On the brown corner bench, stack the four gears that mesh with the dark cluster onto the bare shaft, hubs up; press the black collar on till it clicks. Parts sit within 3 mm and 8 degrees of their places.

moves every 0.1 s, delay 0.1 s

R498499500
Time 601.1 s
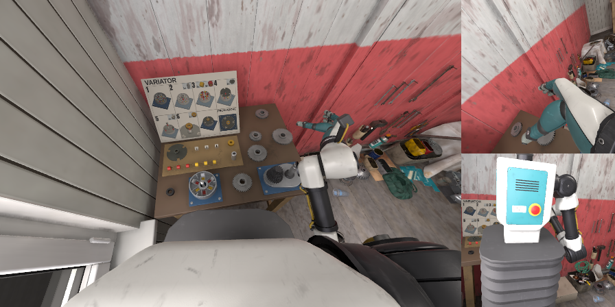C558 R580600349466539585592498538096t515488623i521606624m504606625r487607622l472604602e576627232 E499557

E490497
E465491
E431482
E402474
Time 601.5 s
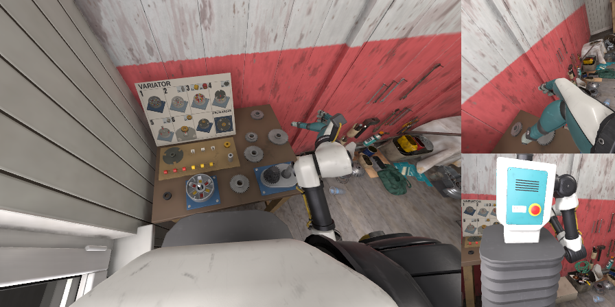C556 R567601356457539581588498548096t515488623i521606624m504606625r487607622l472604602e575628239 E492556

E388470
E395472
E421479
hold
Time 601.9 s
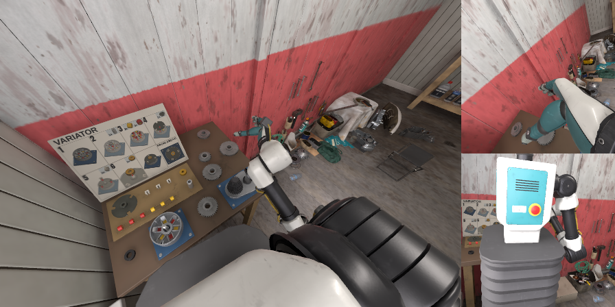C550 R510603369427539556560498580096t515488623i521606624m504606625r487607622l472604602e566630266 E468549

hold
hold
hold
hold
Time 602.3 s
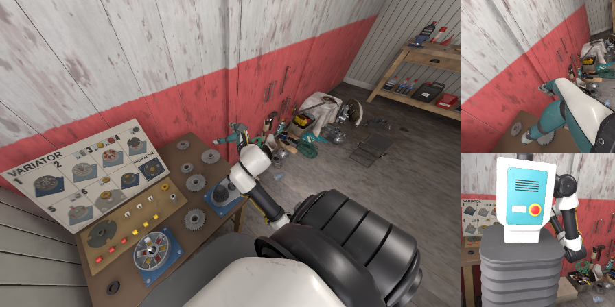C549 R500603369423539550554498584096t515488623i521606624m504606625r487607622l472604602e564630270 E464548

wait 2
B499499502
B497496507
B495492515
B492487524
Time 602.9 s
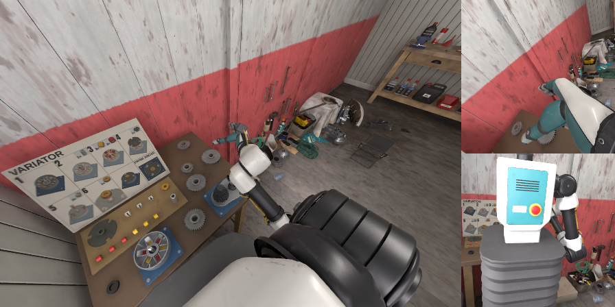C549 R500603369423539550554498584096t515488623i521606624m504606625r487607622l472604602e565630271 E464548

R501499500 B489483533
B487478541
B484474548
B482471555
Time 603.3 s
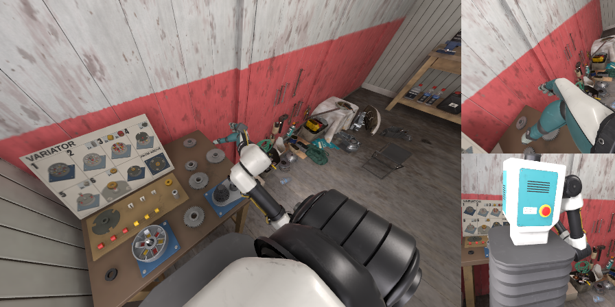C549 R500603369423539550554498584096t515488623i521606624m504606625r487607622l472604602e565630271 E464548

B480468561
B479464566
B478461571
B477460574
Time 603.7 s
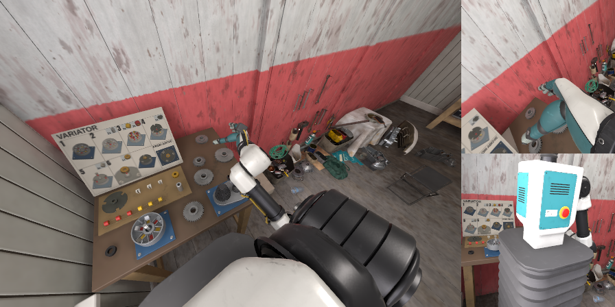C548 R500603369423539550554498584096t515488623i521606624m504606625r487607622l472604602e565630271 E464548

B477459576
B476458578
B476458577
B476459577
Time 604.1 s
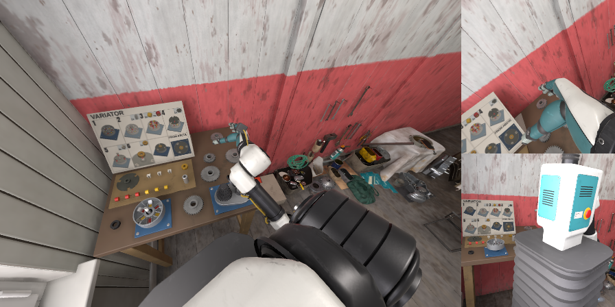C549 R500603369423539550554498584096t515488623i521606624m504606625r487607622l472604602e563630269 E464548

B477459575
B477461573
B478462570
B479465566
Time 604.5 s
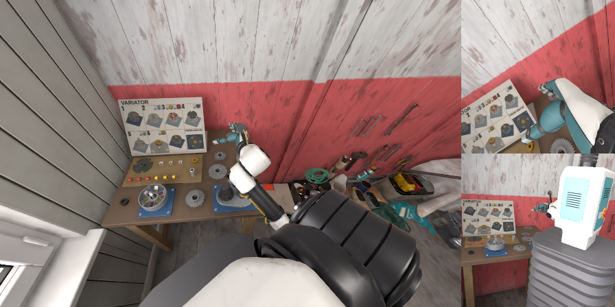C549 R500603369423539550554498584096t515488623i521606624m504606625r487607622l472604602e562630269 E464548

B481467561
B482471555
B485475547
B487479540
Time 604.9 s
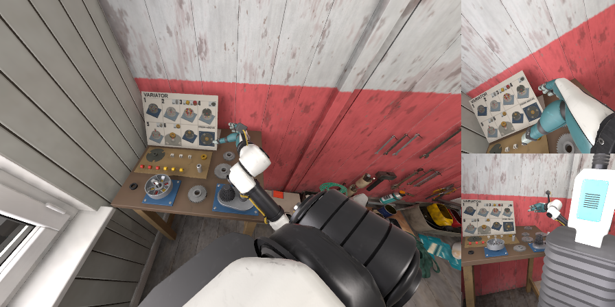C549 R499603369423539550554498584096t515488623i521606624m504606625r487607622l472604602e562630269 E464548

B489482533
B492487525
B495492516
hold
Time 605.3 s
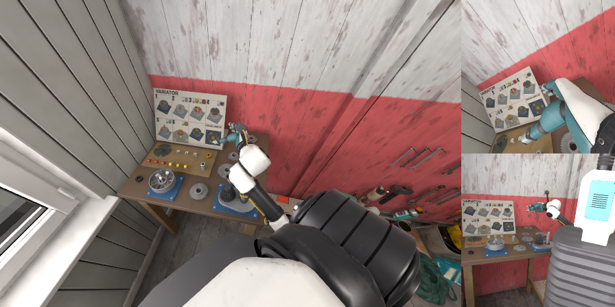C549 R499603369423539550554498584096t515488623i521606624m504606625r487607622l472604602e562630270 E464548

hold
hold
B500500500
Ri501500500r500494501l500499500
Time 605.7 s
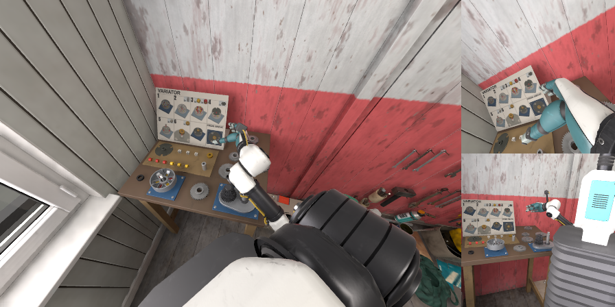C549 R500603369423539550554498584096t515488623i521606624m504606625r487607622l472604602e564630270 E464548

Ri502500500m501500500r500467498l502482507
Rm502500500r502438474l505451500
Ri502500500m502500500r502445453l507438474
Rr503470452l505457455
